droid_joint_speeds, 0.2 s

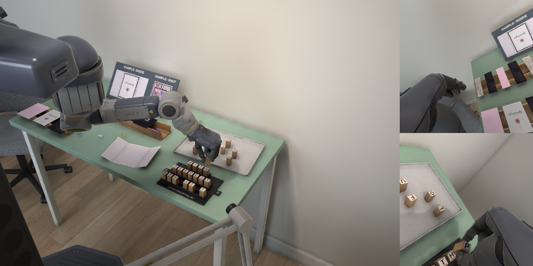R joints -39 48 101 113 -48 -61 1, 349 -446 85, 0 0 -100, 25 -97 0, 4, tips 15 33 124, 16 59 126, 7 45 63, -10 42 56, -22 41 51. L joints 70 72 -52 111 65 -98 24, 455 330 321, 0 0 -100, -100 0 0, 96, tips 15 12 123, 21 -106 124, 4 -106 125, -13 -107 122, -28 -104 102. Torso joints 500. Base. Camera -504 -684 801, 78 25 -57, 30 -95 0

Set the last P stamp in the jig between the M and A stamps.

[-0.55, -0.64, 0.60, 0.61, 1.59, -0.59, -1.52, 1.00, 0.000, 0.000, 0.000, 0.000, 0.000, 0.000, 0.000, 0.000, 0.000, 0.000, 0.000, 0.000, 0.000, 0.000, 0.000, 0.00, 0.00, 0.00, 0.00, 0.00, 0.00, 0.00, 0.00, 0.000, 0.000, 0.000, 0.000, 0.000, 0.000, 0.000, 0.000, 0.000, 0.000, 0.000, 0.000, 0.000, 0.000, 0.000, 0.000, 0.000, 0.000, 0.00]
